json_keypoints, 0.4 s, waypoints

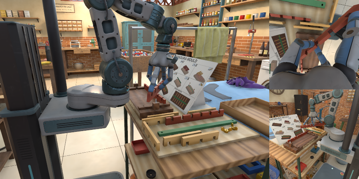R 399 -47 963, -9 1 -100, -81 58 8, 5, tips 0 -12 156, 120 0 141, 0 12 157, -119 0 141. Base. Camera 123 -736 1187, 22 92 -31, 97 -23 -1
{"arm": {"points": [409.2, -48.0, 1082.8, 409.1, -53.9, 962.3, 388.9, -39.3, 964.2], "thumb": [0.0, -12.4, 156.4], "index": [120.0, 0.0, 141.4], "middle": [0.0, 11.6, 157.2], "ring": [-119.4, 0.0, 141.3]}, "base": [0.0, 0.0, 0.000]}

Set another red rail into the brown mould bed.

{"arm": {"points": [388.6, 85.2, 1060.7, 376.7, 85.7, 940.8, 357.2, 88.3, 944.5], "thumb": [0.0, 3.1, 146.9], "index": [113.2, 0.0, 146.6], "middle": [0.0, -14.0, 140.0], "ring": [-113.3, 0.0, 145.9]}, "base": [0.0, 0.0, -0.001]}
